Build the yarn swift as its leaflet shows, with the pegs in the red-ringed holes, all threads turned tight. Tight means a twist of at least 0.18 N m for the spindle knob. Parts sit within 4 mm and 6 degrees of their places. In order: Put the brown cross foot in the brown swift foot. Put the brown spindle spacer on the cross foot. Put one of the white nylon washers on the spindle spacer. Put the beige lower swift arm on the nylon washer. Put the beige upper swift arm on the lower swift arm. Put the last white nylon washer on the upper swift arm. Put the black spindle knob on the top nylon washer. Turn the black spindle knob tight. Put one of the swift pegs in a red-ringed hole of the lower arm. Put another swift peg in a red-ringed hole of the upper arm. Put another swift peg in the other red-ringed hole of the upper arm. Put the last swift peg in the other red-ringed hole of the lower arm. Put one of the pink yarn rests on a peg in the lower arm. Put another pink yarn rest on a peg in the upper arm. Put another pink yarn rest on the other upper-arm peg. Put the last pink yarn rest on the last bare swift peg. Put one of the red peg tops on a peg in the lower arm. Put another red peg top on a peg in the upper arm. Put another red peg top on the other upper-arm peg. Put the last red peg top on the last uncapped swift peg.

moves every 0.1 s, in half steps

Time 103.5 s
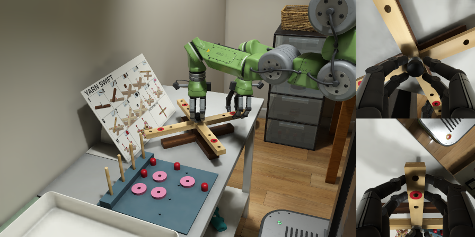C530 R552658529481598494533500406027t518479646i518521646m482521646r482479646e639615533 L514650516500600500509500600026t518520646i518479647m482479646r482521647e571583464

hold
hold
L501500498500502500500t500498500i500503500m500502500r500497500
Lt500496500i500505500m500505500r500495500
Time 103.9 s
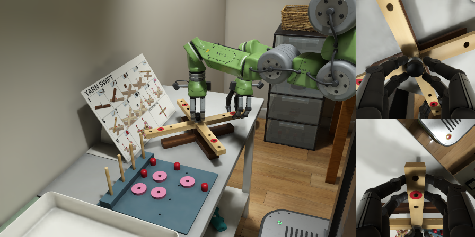C530 R552658530481598494533500406027t518479646i518521646m482521646r482479646e639615533 L514650516500600500507500600026t518520646i518479647m482479646r482521647e570583464

L503498499500504500500t500496500i500505500
L503498499500506500500t500496500i500505500m500505500r500495500
L503498499500508500500t500496500i500502500m500505500r500495500
L503500499500514500500t501500500i500500499m500505500r500495500
